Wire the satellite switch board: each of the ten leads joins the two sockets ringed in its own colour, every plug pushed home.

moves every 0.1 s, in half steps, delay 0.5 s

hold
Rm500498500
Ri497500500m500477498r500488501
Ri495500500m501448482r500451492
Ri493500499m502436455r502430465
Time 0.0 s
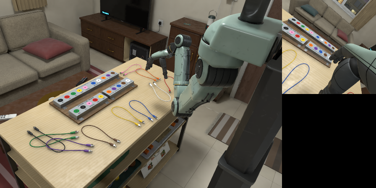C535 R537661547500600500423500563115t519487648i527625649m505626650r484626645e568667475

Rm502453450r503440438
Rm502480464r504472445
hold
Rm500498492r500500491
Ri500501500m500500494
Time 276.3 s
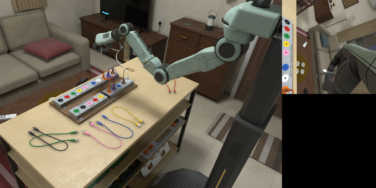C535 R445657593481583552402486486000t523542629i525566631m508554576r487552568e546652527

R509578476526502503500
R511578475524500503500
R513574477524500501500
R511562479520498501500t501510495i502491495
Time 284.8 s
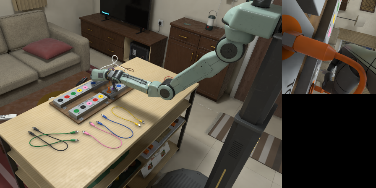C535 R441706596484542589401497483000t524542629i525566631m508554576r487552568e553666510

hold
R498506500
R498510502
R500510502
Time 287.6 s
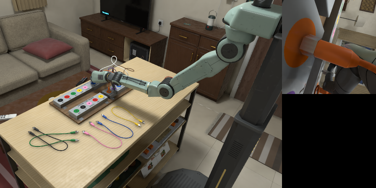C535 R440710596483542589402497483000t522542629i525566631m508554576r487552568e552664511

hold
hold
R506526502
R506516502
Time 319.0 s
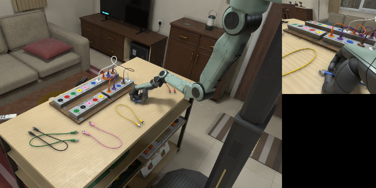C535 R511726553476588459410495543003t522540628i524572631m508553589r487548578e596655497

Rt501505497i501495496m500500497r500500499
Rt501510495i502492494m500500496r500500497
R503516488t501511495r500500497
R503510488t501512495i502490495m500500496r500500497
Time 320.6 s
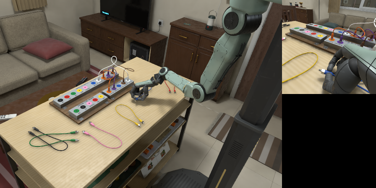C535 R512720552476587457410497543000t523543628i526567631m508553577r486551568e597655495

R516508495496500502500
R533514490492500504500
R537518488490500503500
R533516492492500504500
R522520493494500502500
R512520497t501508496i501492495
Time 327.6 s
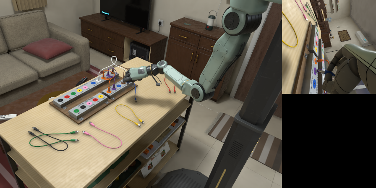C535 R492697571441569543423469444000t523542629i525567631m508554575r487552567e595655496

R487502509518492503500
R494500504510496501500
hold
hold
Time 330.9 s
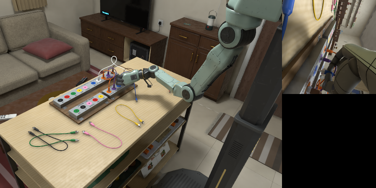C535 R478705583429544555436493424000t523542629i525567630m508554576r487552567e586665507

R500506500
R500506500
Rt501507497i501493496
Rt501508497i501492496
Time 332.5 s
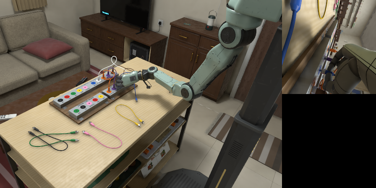C535 R477708584429544555436493424000t522543629i525566631m508554576r487552567e585664509

R504528500
R504532500
R504534500t504520488
R504528502
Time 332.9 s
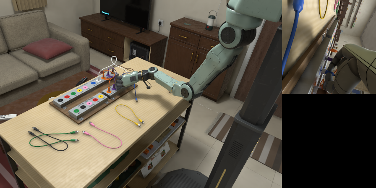C535 R477709584429544555436493424000t522543629i525567631m508554576r487552567e584664509

R504524502
R502516500
R502508498
R502506498
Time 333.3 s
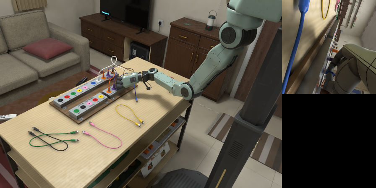C535 R477711584429544555436493424000t521544628i525567631m508554576r487552567e584664510

hold
hold
R502504500t504517491i504482489m500500499
R502500500t503513493i503486492
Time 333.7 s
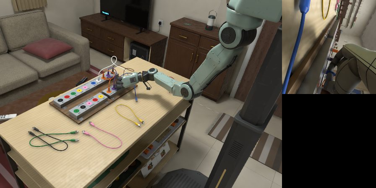C535 R477711584429544555436493424000t520544628i525567631m508554576r487552567e584664510

R502496500t502509496i502490495
R502490500t502507497i502492496
R500484500t501505497i501493496
R500482502t501504498i501494497
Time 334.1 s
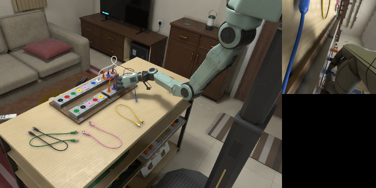C535 R477711584429544555436493424000t521544628i525567631m508554576r487552567e584664510

R500484502t499504498i500495498m500500501
Rt499503498i501496498m500499502r500500501
Rm500499503r500499502
Rm500499503r500499503
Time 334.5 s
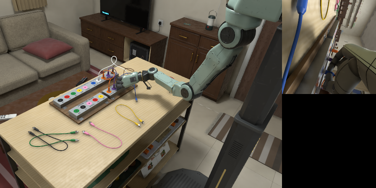C535 R477710584430545555436493424000t522543629i525567631m508554575r487552567e585664509

R500496502i500497498m500500503r500499503
R502498500t498502499m500500503r500499503
R502500500t499502500i500498499
Rt500501500i500499500m500500499r500500499
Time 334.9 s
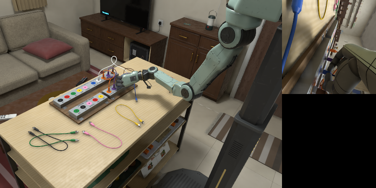C535 R477708584430545555436493424000t523542629i525567632m508554576r487552568e585665509

Rt501500500i501500500r500501498
R500502500t501499500
R500502500t500498500i500501500
Rt500498500
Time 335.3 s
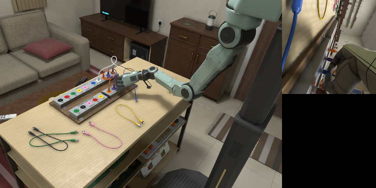C535 R477708584429544555436493424000t522542629i524567631m508553581r487550572e585665509

Rt500496500i499503500
Ri499505499
Rt500498500
Rt500501500i500504499m500499504r500499504
R502498496t500501500i500502500m500499505r500498505
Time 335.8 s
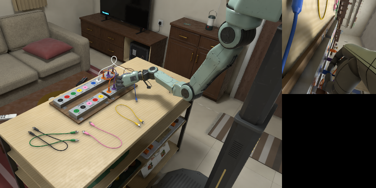C535 R477708584429544555436493424001t523541629i525568632m508553579r487551570e585665509

R515494487t500499500i500502500m500500507r500499506
R529486476m499500506r500499505
R540470466m499500505r500499504
R542458464r500499503
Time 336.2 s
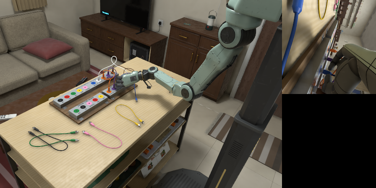C535 R478708584429544555436493424006t523538629i524573631m508553579r487551570e585665509

R538466470498502500500
R531480480494502498500
R521492489486504493500m500500501
R512498497479508489500
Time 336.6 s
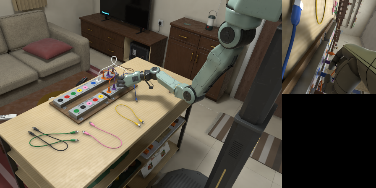C535 R482706580430545555436493424007t523538629i524575631m508552587r487549577e588666505

R510502499473508484500
R508504498469510484500
R510506501467510482500
R510508499469510482500
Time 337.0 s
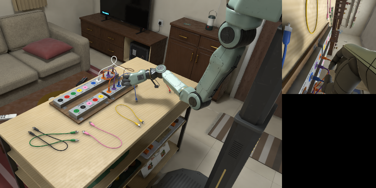C535 R490700574431548555435492425007t523537629i524575631m508552589r487548579e595669496

R510510499469510482500
R512512499469510482500
R514512501469510482500
R512510501467510482500
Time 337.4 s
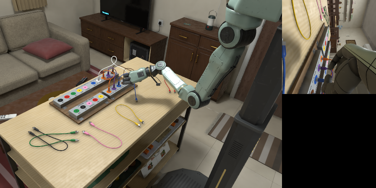C535 R493701573441566547428484432007t523537629i524575631m508552589r487548579e594669498

R512512499467512482500
R512512499469512484500
R512512499469510484500
R512510499469510482500
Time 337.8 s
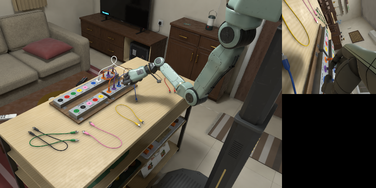C535 R496704572454582533421479442007t523537629i524575631m508552589r487548579e591667502

R514512499469510482500
R514514501469510482500
R512514501469510482500
R512512499469510482500
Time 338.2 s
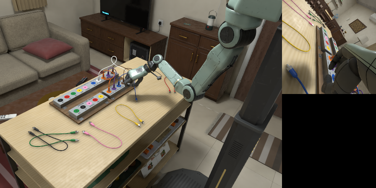C535 R499707571468593515414477455007t523537629i524575631m508552589r487548579e588665508

R514512499469510482500
R514514499469510484500
R512514499469510484500
R512512499469510482500
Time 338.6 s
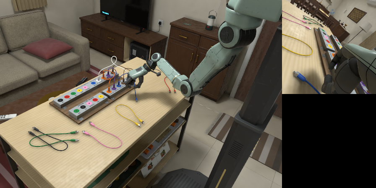C535 R503710570481598493408480467007t523537629i524575631m508552589r487548579e585662515

R514512499469510482500
R514512499471510484500
R510510499477508487500
R506506500483506489500
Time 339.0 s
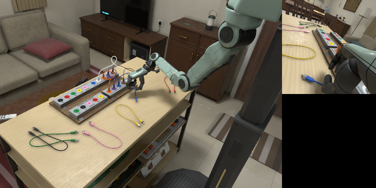C535 R506713569492595470403485479007t523537629i524575631m508552589r487548579e582659522

R504504500
hold
R500500498500500500500
hold
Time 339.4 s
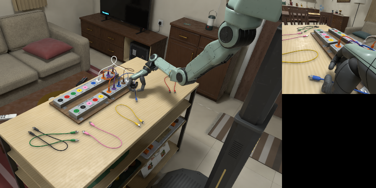C535 R510716568501585448401495490007t523537629i524575631m508552589r487548579e578652531

R500502498
R503512484500496500500
R504524466500492500500
R504532458500490500500
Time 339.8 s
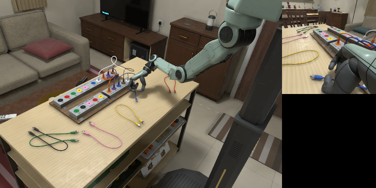C535 R510716567502583444400497491007t523537629i524575631m508552589r487548579e578651533

R504534458500488500500
R504530470
R503526484
R502522494
R500520496500498500500
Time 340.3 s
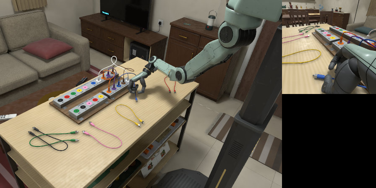C535 R511719564504583444401497488007t523537629i524575631m508552589r487548579e578653531

R500512498t499500500
Rt499501501i500498500
Rt498504501i500495500
Ri500495500
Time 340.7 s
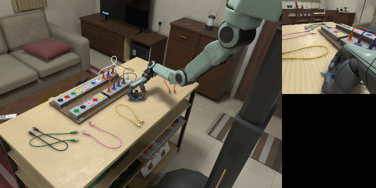C535 R512726557507583445402497483007t523537629i524575631m508552589r487548579e578654528

Ri500495500
Rt498502500i501495500
Rt498502500i501495500
Rt498503500i500499499
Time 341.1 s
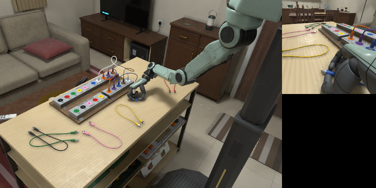C535 R512727557507583445402497482007t524537628i524575631m508552589r486548579e577653529

Rt498503499i500496498m500500499
Rt499507497i501492496m500500496r500501497
Rt499510495i502488494r500500496
Rm500500496
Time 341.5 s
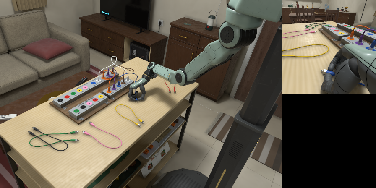C535 R512727557507584446402497482001t524541628i524569631m508552589r486548579e577654529

R500502498t499511495m500500496r500500497
R502494498m500500496r500500497
R500484498i502489494m500500496r500500497
R500476498t500508497i502492496m500500496r500501497
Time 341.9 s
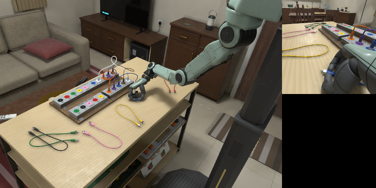C535 R512727557507584446402496482000t524541628i525567631m508552588r486548579e577654529

R500472500t500505498i501495497m500500496r500501497
R500472500m500500497r500501497
R500484500m500501497r500501497
Ri501494498
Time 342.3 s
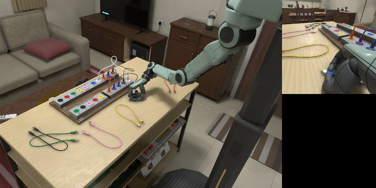C535 R512727557508583445402497482000t523542628i525567631m508552583r486549574e577654528

R500500500
Rm500501499r500502499
R498496498
R492480496504500498500
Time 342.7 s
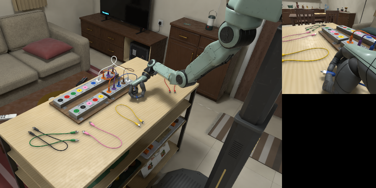C535 R512721557507583445402497482000t522541629i525567631m508552578r486549570e578655526

R486460493508500498500
R479442489514502497500i501494497
R475432485516502497500t500507497i501493496
R473424484518502497500t501509496i502492495
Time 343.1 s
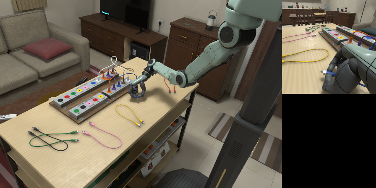C535 R512720557508583445402497482000t522541629i525566631m508553576r486551568e578655526

R471416484520504497500t501510495i502491494
R467410482522506497500t501512495i502489494
R465406480524506497500
R461406482526506497500
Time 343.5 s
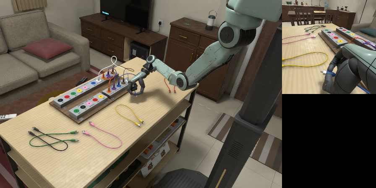C535 R509713556509586450402500483000t522541629i525566631m508554575r486552568e579658522

R457406486528508498500
R451410489528508500500
R442416493528508500500
R434422498528510500500
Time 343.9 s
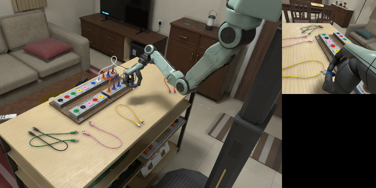C535 R502694553509593465401505486000t522541629i525566631m508554575r486552568e578660516

R428428504528510500500t501510495i502490494
R421436508528508500500t501507497i502493496r500500499
R417444513528508500500t501505497i501494497
R415452519528510502500t501507496i501493496
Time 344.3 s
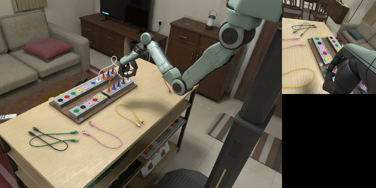C535 R493674550509598485401508494000t522542629i525566631m508554575r486552568e571659514

R412460527528510502500t501508496i501492495
R414470537530510500500t501509496i502491495
R415482547532510500500t501510495i502490494
R419494557532510500500t501511495i502489494
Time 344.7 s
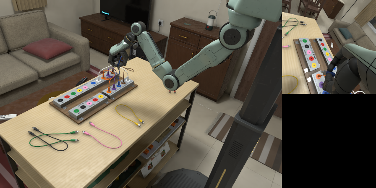C535 R477658552509599506400509503000t522542629i525566631m508554575r486552568e557652514

R426504566530510500500
R436512574530510502500
R441520579530510502500i502489493
R448528575530510502500
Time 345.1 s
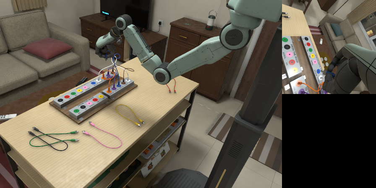C535 R458649559511596525401508513000t523542629i525566631m508554575r486552567e542642513

R454540564532508502500
R465550544528506500500
R481554519522502497500
R492544504514500497500
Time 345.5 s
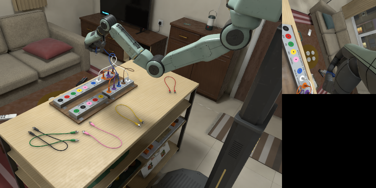C535 R442648573516588545403506523000t523542629i525566631m508554575r486552567e533632513

R500528498
Rt501508496i502491495
R502504502502498500500t500505498i501494497
hold
